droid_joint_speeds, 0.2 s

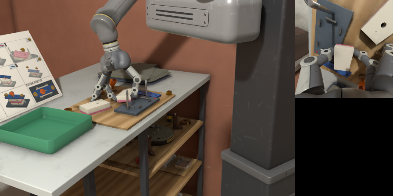R joints 26 80 41 84 -87 66 -20, 607 -21 41, -15 -16 -98, 68 70 -21, 52, tips 0 -39 175, 30 118 163, 0 36 178, -30 116 164. Torso joints 958. Base. Camera -502 586 470, 79 -51 -33, -55 -84 -3

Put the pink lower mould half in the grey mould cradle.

[0.00, 0.00, 0.00, 0.00, 0.00, 0.00, 0.00, 0.76, 0.000, 0.000, 0.000, 0.000, -0.024, 0.019, 0.000, -0.005, 0.000, 0.000, -0.025, 0.018, 0.000, 0.000, 0.000, 0.00]
